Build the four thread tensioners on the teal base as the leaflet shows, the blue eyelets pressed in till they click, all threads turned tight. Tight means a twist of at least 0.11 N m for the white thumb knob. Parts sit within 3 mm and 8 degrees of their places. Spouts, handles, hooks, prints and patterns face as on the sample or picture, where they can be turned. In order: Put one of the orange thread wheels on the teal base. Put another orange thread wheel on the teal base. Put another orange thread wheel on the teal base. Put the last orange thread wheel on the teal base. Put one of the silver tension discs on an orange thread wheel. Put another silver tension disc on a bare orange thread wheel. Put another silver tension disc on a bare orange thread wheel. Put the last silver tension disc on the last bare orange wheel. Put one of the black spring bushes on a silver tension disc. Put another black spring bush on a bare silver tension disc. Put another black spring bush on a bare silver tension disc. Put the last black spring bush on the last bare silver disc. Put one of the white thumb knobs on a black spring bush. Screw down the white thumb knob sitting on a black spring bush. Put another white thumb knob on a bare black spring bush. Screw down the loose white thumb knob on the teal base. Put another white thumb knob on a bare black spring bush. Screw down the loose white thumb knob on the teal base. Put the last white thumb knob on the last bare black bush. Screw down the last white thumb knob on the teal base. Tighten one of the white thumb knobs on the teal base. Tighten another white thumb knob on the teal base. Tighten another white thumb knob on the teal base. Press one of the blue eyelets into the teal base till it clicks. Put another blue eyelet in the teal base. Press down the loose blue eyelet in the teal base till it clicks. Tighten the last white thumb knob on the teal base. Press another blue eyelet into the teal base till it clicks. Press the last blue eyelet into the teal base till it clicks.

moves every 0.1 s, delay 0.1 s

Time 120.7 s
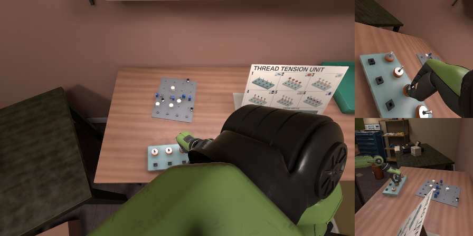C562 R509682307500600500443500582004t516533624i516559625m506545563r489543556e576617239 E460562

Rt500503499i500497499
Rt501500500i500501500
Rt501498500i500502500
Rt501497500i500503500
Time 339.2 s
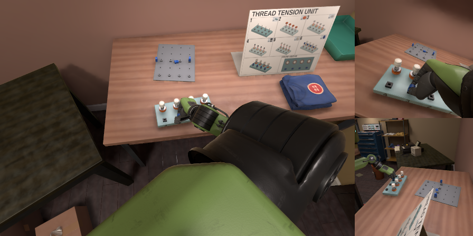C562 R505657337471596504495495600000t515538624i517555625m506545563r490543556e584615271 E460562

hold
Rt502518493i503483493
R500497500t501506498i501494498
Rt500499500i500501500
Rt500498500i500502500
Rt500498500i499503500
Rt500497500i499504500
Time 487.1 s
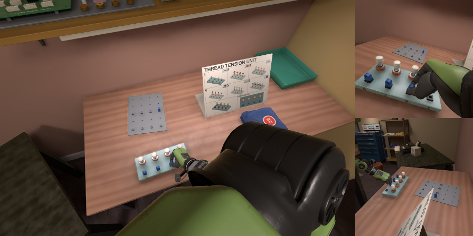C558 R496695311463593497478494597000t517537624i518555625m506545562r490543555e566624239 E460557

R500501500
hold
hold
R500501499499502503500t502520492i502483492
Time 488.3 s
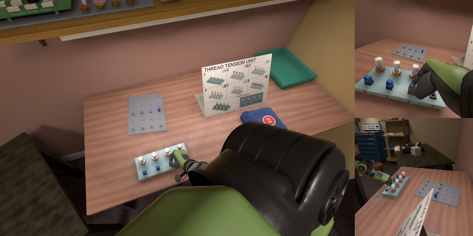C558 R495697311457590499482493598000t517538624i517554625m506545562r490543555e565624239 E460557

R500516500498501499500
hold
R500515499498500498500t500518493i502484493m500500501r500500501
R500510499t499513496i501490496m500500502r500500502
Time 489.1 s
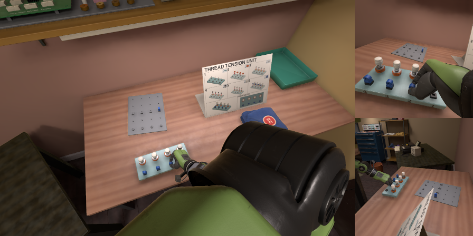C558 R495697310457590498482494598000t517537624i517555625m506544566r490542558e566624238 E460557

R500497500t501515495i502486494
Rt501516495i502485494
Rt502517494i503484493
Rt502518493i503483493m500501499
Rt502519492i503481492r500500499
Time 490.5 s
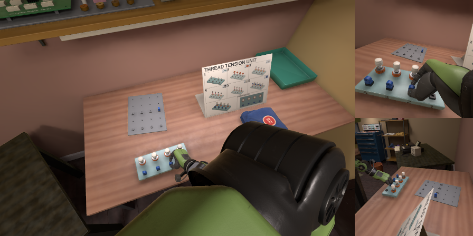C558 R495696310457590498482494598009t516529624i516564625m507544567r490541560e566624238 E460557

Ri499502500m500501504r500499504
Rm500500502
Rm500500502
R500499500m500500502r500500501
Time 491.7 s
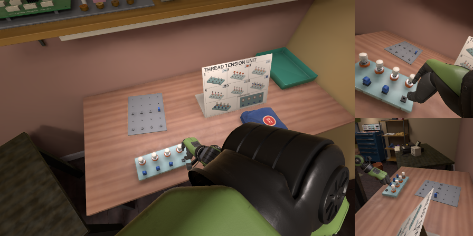C558 R516685321483599498468497595014t515526624i515568625m507544574r490540566e586615255 E460557

R538493524504491484500
R536494522505490486500
R530495519504490488500
R522496515503491491500
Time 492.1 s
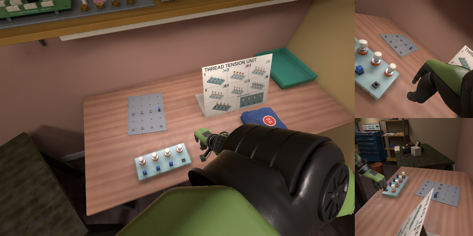C558 R532682331504600503454499589014t515526624i515568625m507544574r490540566e597603270 E460557

R514498509502494494500
R507499505501496497500
R503499502501498498500
hold
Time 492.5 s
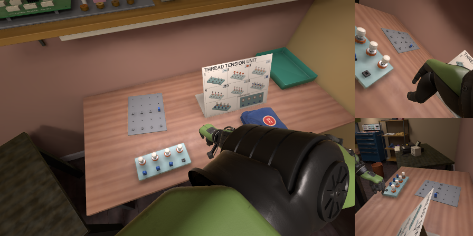C558 R537682333510599506448500586014t515526624i515568625m507544574r490540566e600599274 E460557

R499500500500500500500
hold
hold
B500500506
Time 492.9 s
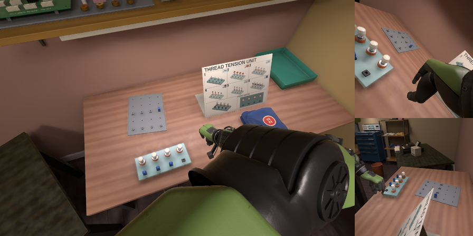C558 R537682333510599506448500586014t515526624i515568625m507544574r490540566e600599274 E460557

B500500518
B500500533
B500500546
B500500556
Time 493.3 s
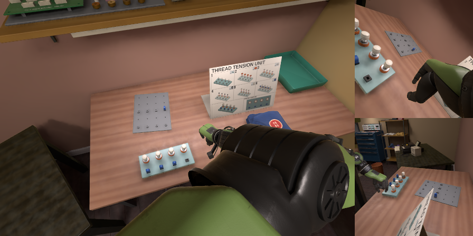C558 R537682334510599506448500586014t515526624i515568625m507544574r490540566e600599274 E460557

B500500564
R499499500 B500500570
B500500574
R499500500500499500500 B500500575
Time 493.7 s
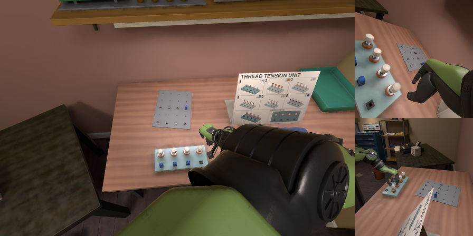C558 R536681334510599506448500586014t515526624i515568625m507544574r490540566e601599272 E460557

B500500574
R500500499500500500500 B500500570
B500500564
B500500556
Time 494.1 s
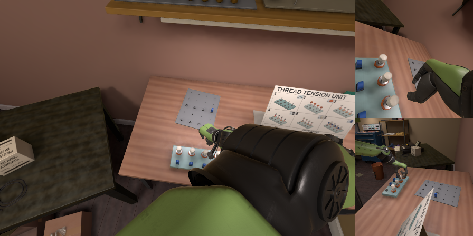C558 R537682333510599506448500585014t515526624i515568625m507544574r490540566e601599272 E460557

B500500545
B500500533
B500500520
R501500500 B500500508
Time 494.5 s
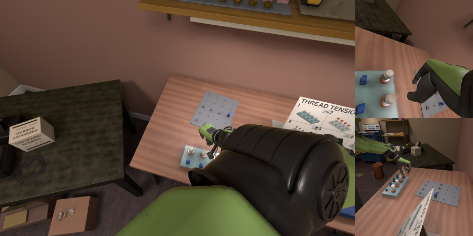C558 R537682333510599506448500585014t515526624i515568625m507544574r490540566e600599274 E460557

hold
hold
hold
hold
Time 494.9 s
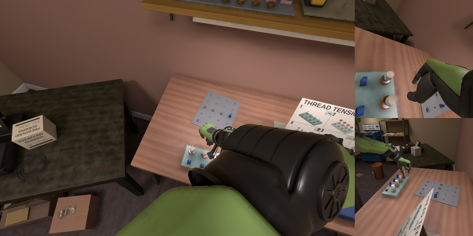C558 R537682333510599506448500585014t515526624i515568625m507544574r490540566e600599274 E460557

R504501504501498499500
R509502510502496497500
R517503518504493495500
R522504524505490493500
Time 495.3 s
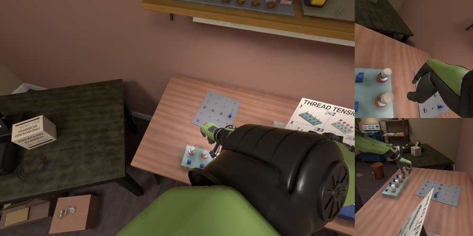C558 R540682337513599509444500583014t515526624i515568625m507544574r490540566e601598276 E460557

R524505525506487493500
R522505524506486493500
R521504523506486494500
R522504523506486494500
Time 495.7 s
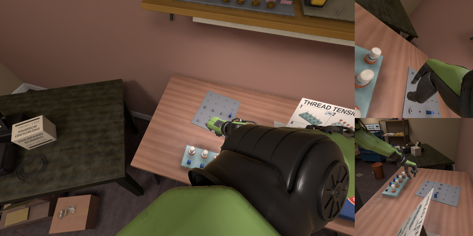C558 R551684349520595522427500569014t515526624i515568625m507544574r490540566e602591285 E460557

R524505524507486494500
R525505527508487494500
R528506530509489494500
R531507532510491494500
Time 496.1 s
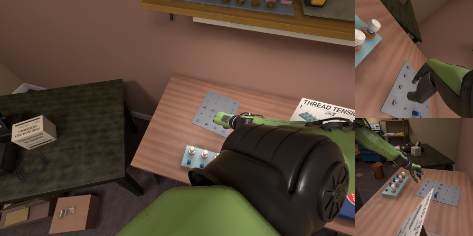C558 R561686359523591535416500555014t515526624i515568625m507544574r490540566e602590288 E460557

R532507533510494494500
R530507532510497494500
R526508528509500495500
R521509523507502496500
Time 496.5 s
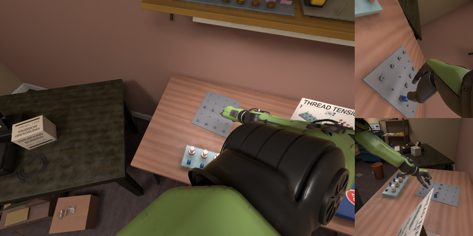C558 R575689373527582550412500548014t515526624i515568625m507544574r490540566e598595290 E460557

R512509514505504497500
R504508507502504499500
hold
R500501501
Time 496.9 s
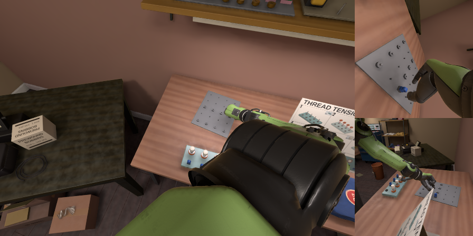C558 R580692379532579553415500552014t515526624i515568625m507544574r490540566e593602291 E460557

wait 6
R499500500
hold
hold
hold
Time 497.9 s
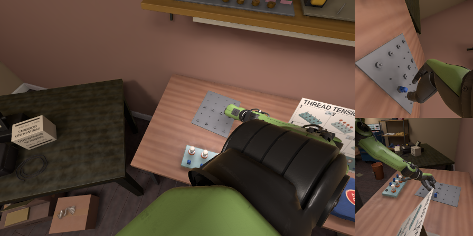C558 R580692379532579553415500552014t515526624i515568625m507544574r490540566e593602291 E460557

R496504502500503500500
R493508504500507500500
R496510506500508500500
R502511507500508500500
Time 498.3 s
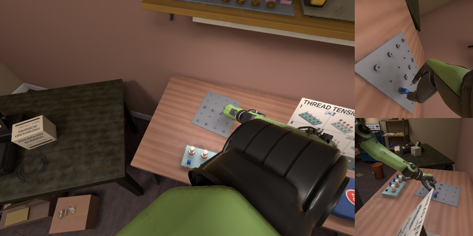C558 R578695380536579550419500559014t515526624i515568625m507544574r490540566e589606291 E460557

R505511508500508500500
R505511507500507500500
R504508505500505499500
R502506503500504500500
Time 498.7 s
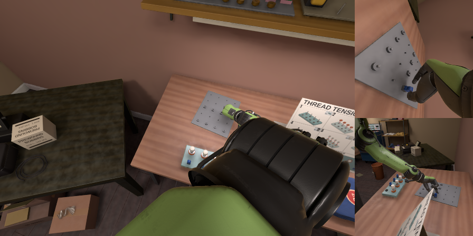C558 R581699383541579546425500566014t515526624i515568625m507544574r490540566e584610292 E460557

R502504503500503500500
R501503502
R501501501
hold
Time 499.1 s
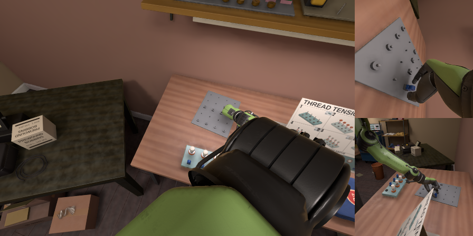C558 R581701384542579545427500569014t515526624i515568625m507544574r490540566e581612294 E460557

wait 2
Rt500505500i500495500
hold
Rt500505500i500495500
Rt500504500i500495500
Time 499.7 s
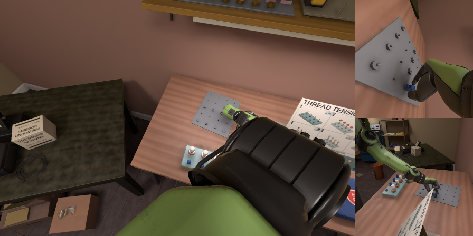C558 R582701384542579545427500569007t515531624i515563625m507544574r490540566e581612294 E460557

Rt500504500i501495500
Rt500504500i501495500
Rt500504500i501495500
Rt499505500i500495500
